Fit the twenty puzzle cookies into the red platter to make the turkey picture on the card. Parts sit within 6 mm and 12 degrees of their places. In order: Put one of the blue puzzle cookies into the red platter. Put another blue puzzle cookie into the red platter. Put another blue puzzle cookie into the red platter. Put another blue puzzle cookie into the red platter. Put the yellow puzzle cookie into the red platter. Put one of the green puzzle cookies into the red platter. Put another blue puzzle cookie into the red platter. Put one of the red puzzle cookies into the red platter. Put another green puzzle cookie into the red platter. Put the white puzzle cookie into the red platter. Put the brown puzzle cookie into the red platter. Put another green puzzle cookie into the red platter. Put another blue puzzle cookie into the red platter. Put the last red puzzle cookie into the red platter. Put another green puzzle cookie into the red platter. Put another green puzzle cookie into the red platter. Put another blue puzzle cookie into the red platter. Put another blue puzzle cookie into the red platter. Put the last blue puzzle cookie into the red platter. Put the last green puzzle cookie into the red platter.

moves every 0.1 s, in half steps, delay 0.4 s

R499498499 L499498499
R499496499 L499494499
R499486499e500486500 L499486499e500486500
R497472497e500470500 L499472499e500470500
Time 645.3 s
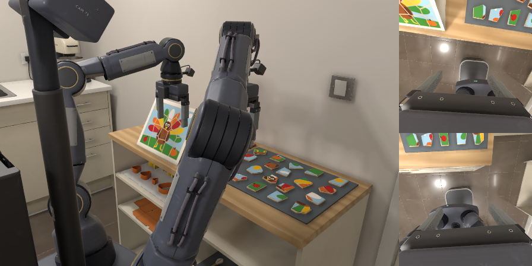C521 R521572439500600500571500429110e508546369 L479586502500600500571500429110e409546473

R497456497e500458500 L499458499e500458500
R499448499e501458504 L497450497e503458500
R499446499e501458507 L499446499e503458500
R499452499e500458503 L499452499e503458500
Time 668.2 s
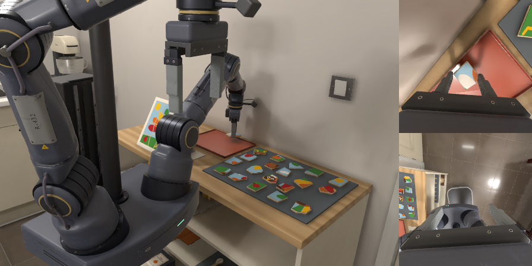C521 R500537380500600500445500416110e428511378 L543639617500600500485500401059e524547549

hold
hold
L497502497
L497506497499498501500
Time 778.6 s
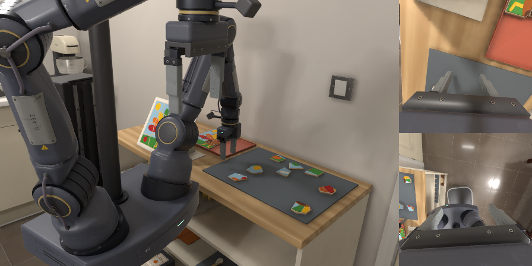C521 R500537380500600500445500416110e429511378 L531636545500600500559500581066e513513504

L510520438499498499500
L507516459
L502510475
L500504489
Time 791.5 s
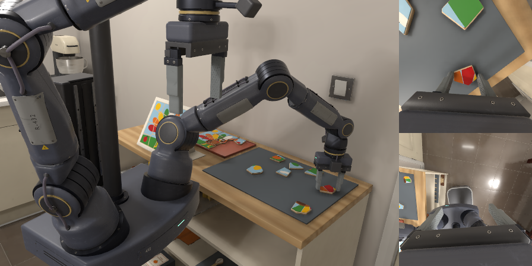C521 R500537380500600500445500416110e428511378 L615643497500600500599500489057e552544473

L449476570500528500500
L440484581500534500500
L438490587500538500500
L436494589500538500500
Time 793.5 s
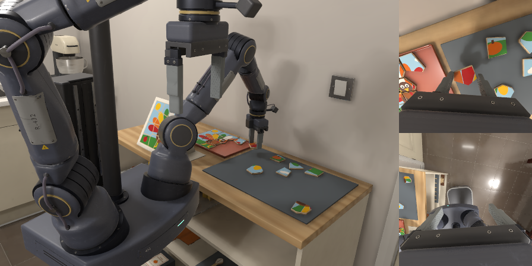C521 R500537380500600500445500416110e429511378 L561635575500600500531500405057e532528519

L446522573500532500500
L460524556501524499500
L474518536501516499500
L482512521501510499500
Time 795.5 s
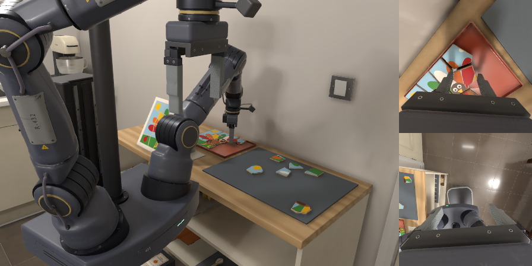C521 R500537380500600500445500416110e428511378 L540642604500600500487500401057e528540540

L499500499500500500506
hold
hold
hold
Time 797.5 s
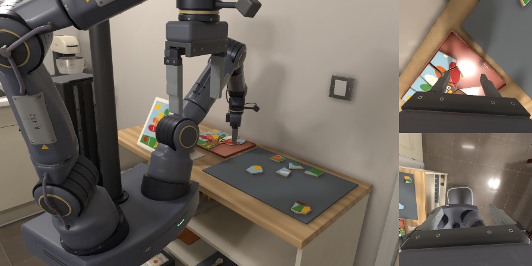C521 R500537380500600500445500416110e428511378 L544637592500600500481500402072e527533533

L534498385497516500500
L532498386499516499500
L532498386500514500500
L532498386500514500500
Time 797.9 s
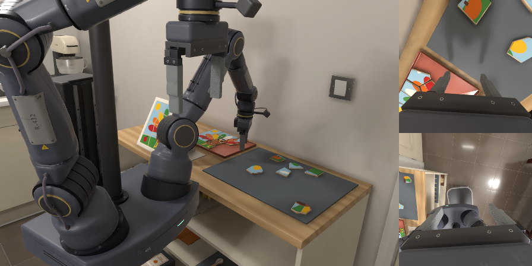C521 R500537380500600500445500416110e429511378 L551636570500600501471501404072e523524522

L532498389500514500500
L534498388499516499500
L534498388497516500500
L534500388499514501500
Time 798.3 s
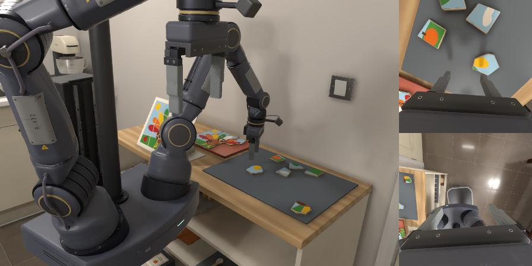C521 R500537380500600500445500416110e429511378 L558636546500600500461500408072e518518515

L532500386500514500500
L531498388500514500500
L531498388499514499500e523504459
L534498388499516499500
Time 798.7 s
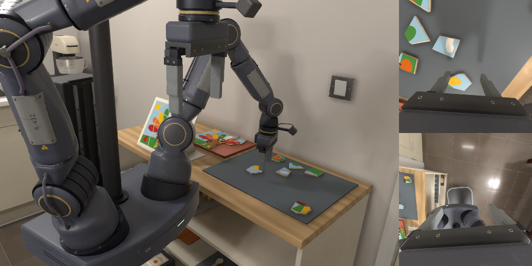C521 R500537380500600500445500416110e429511378 L565636523500600500451500413072e517516511

L532500389499516499500
L532506389500514500500
L531512394500514500500
L527518409500512500500
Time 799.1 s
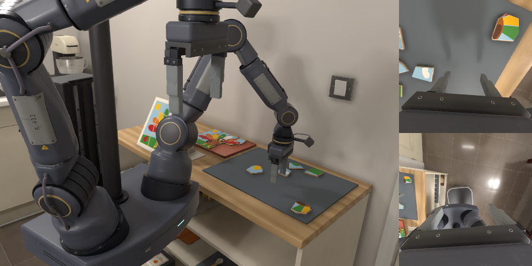C521 R500537380500600500445500416110e429511378 L573636499500600500442500418072e522517503

L520522430499510499500
L512518456499506499500
L507512473
L503504489
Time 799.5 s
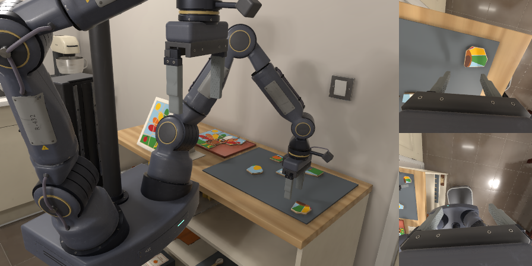C521 R500537380500600500445500416110e428511378 L580638476500600501434500425072e529520493

hold
hold
hold
hold
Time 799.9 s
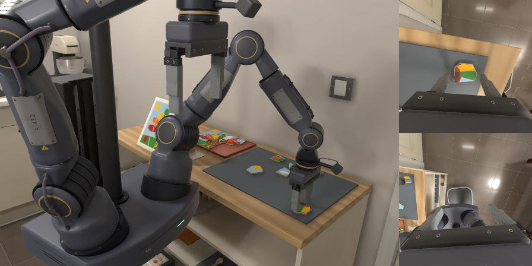C521 R500537380500600500445500416110e428511378 L582642468500600500431500427072e534523486

L499500501500502500500
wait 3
L497508503
L497516503500500500482
L496514501
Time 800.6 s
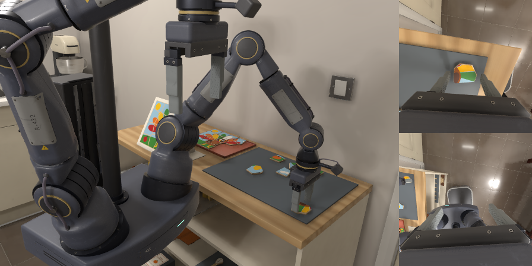C521 R500537380500600500445500416110e428511378 L582642467500600500431500428072e535524486

hold
hold
hold
L500498500
hold
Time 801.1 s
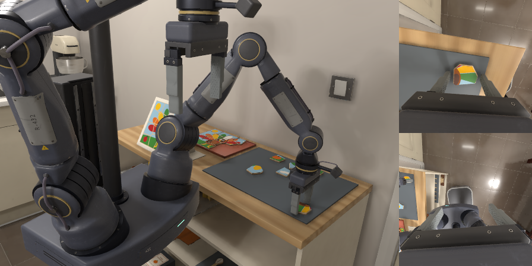C521 R500537380500600500445500416110e428511378 L582644468500600500431500428072e536525485

L499498501500500500495
hold
L497498500
hold
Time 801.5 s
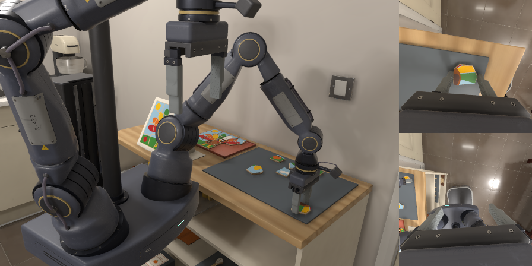C521 R500537380500600500445500416110e428511378 L582644468500600500431500428058e536525485

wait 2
L499486501
L497474503
L494472511499496499500
L488478524500490500500
L479476544500484500500
L474472561500478500500
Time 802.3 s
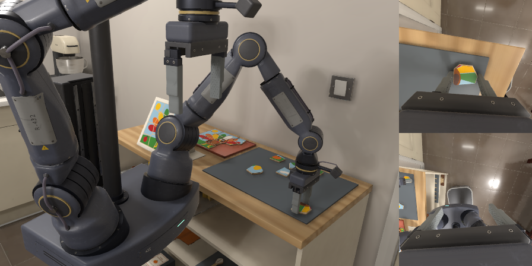C521 R500537380500600500445500416110e428511378 L582644468500600500431500428058e536524486

L466476581500472500500
L459484597500466500500
L456492605500462500500
L456496605500462500500
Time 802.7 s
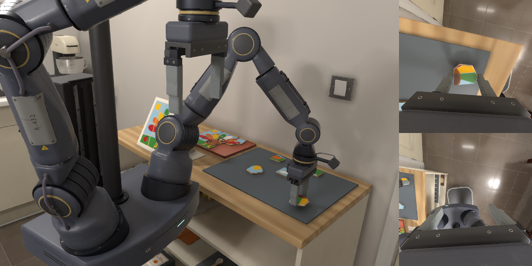C521 R500537380500600500445500416110e428511378 L580639473500600500435500424058e531521490

L456498602501464501500
L455500604501464501500
L455500604500462500500
L456498605500462500500
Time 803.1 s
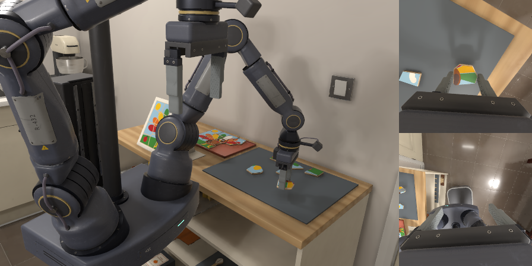C521 R500537380500600500445500416110e428511378 L573635492500600499455500411058e522517499

L455498604501464501500
L455498604501464501500
L456498602501464499500
L456498605501462499500
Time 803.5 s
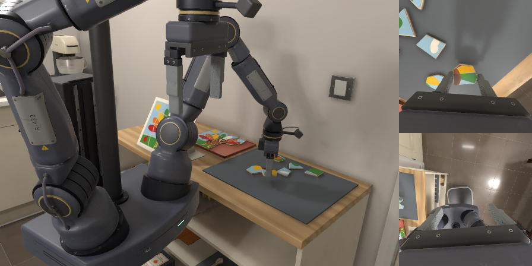C521 R500537380500600500445500416110e429511378 L564635513500600499480499402058e516515507

L456498605500462500500
L456500602500464500500
L455500604501464501500
L455498604501464501500
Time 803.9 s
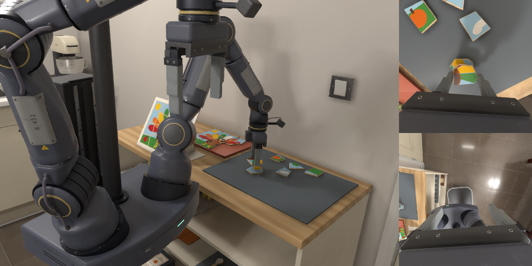C521 R500537380500600500445500416110e429511378 L555635535500600500507500400058e513515511

L456498602500464500500
L456500605501462499500
L456506602501462499500
L456512600501464501500
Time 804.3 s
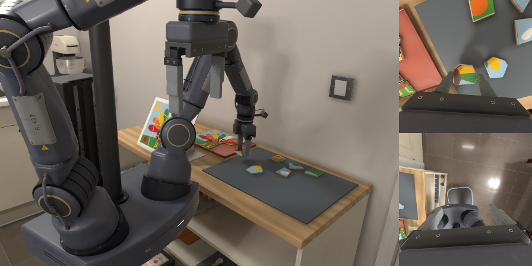C521 R500537380500600500445500416110e429511378 L546635557500600500533500406058e517517515

L464520583500472500500
L471524564501478499500
L479520544501484499500
L488512524501490501500
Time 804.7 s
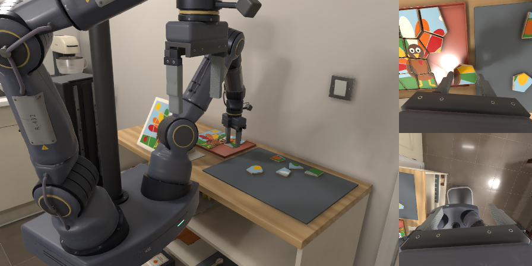C521 R500537380500600500445500416110e429511378 L537636578500600500558500418058e524524522

L494504509
hold
L499498499501500499500
L499498499
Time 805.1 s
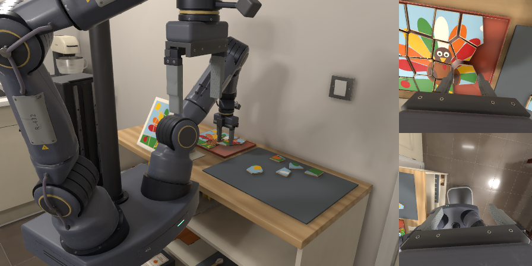C521 R500537380500600500445500416110e429511378 L531640593500600499571499429058e529533532

hold
hold
hold
hold
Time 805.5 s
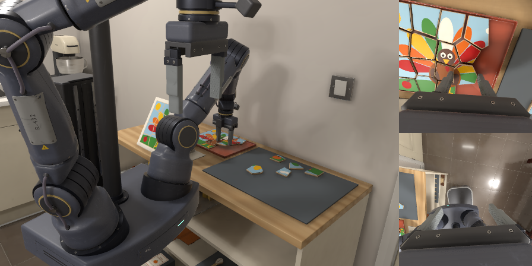C521 R500537380500600500445500416110e429511378 L531641594500600500572500431058e529534532

L497498497
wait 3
L499500499
L499504496
L499508496500498500500
L499510499
L497508500
L497504500499500499510
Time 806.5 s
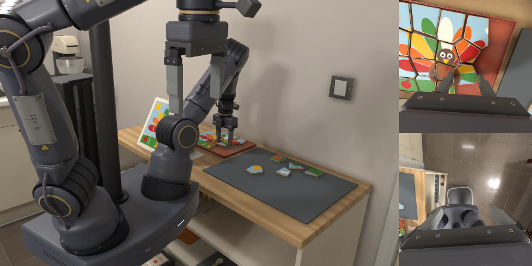C521 R500537380500600500445500416110e429511378 L531641594500600500572500431058e529534532

L499500499499500499506
hold
hold
hold
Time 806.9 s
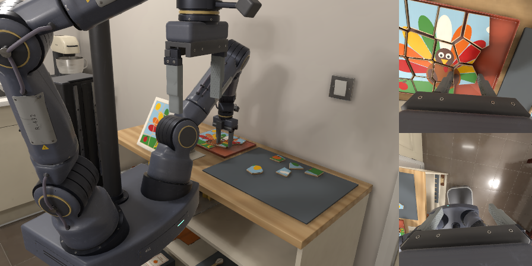C521 R500537380500600500445500416110e429511378 L531643594500600500573500431058e530535533

hold
hold
hold
L496486499
